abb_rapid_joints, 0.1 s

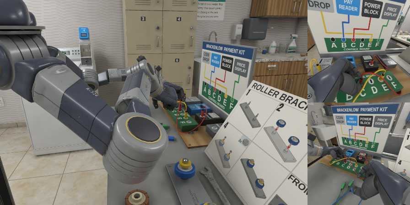R joints 48 65 -88 111 38 -60 89, 515 -55 138, 11 56 -82, 98 -19 0, 15, tips 15 26 124, 15 68 125, 7 44 74, -10 40 66, -21 39 60. L joints 20 55 -47 48 79 -51 0, 683 61 72, -9 -67 -74, -98 19 -6, 8, tips 16 -30 124, 15 -63 125, 7 -43 73, -10 -41 65, -22 -40 58. Torso joints 566. Base. Camera 145 -697 426, 43 83 -35, 89 -46 0
T_ROB_R: MoveAbsJ [48.1,64.9,-88.1,111.0,37.5,-60.2,88.7], vmax, fine, tool0;
T_ROB_R: g_MoveTo 14.7;
T_ROB_R: Set_thumb [15.3,25.9,124.2];
T_ROB_R: Set_index [15.3,67.6,124.8];
T_ROB_R: Set_middle [6.7,43.7,74.3];
T_ROB_R: Set_ring [-9.5,40.1,65.5];
T_ROB_R: Set_little [-21.4,39.2,59.5];
T_ROB_L: MoveAbsJ [20.4,55.3,-46.9,48.0,78.6,-50.9,0.4], vmax, fine, tool0;
T_ROB_L: g_MoveTo 7.7;
T_ROB_L: Set_thumb [15.7,-30.1,124.4];
T_ROB_L: Set_index [15.3,-62.7,125.5];
T_ROB_L: Set_middle [6.6,-43.0,72.5];
T_ROB_L: Set_ring [-9.5,-40.6,64.9];
T_ROB_L: Set_little [-21.6,-40.1,57.7];
Set_torso [566.1];
Set_base [0.0,0.0,0.0];

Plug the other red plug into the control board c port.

T_ROB_R: MoveAbsJ [48.1,64.9,-88.1,111.2,37.4,-60.2,88.8], vmax, fine, tool0;
T_ROB_R: Set_thumb [15.1,25.2,124.2];
T_ROB_R: Set_index [15.2,67.3,124.8];
T_ROB_R: Set_middle [6.6,43.5,73.9];
T_ROB_R: Set_ring [-9.6,39.9,65.1];
T_ROB_R: Set_little [-21.0,38.7,59.6];
T_ROB_L: MoveAbsJ [20.5,55.3,-46.9,48.3,78.4,-51.0,0.6], vmax, fine, tool0;
T_ROB_L: g_MoveTo 15.8;
T_ROB_L: Set_thumb [14.7,-26.1,124.4];
T_ROB_L: Set_index [15.3,-67.7,125.5];
T_ROB_L: Set_middle [6.6,-44.0,74.5];
T_ROB_L: Set_ring [-9.5,-40.8,65.3];
T_ROB_L: Set_little [-21.5,-39.8,58.9];
Set_base [-0.1,-0.1,0.0];
